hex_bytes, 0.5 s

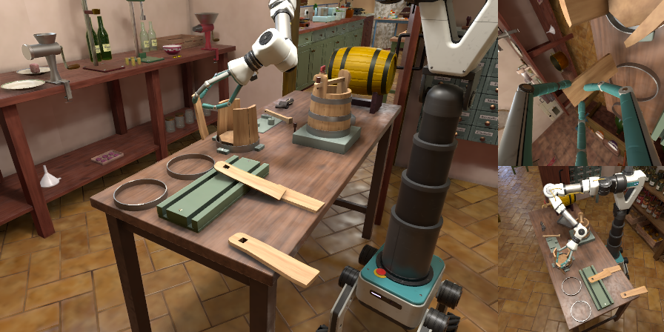R -156 329 1120, -78 62 13, 14 37 -92, 37, tips 0 -29 199, 12 7 196, -27 18 200. Base. Camera 517, 0 45 89, 100 0 0

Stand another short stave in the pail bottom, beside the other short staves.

A6F6617F05AC6965B0DF18007F480A80080080080A7EF7FD800800800
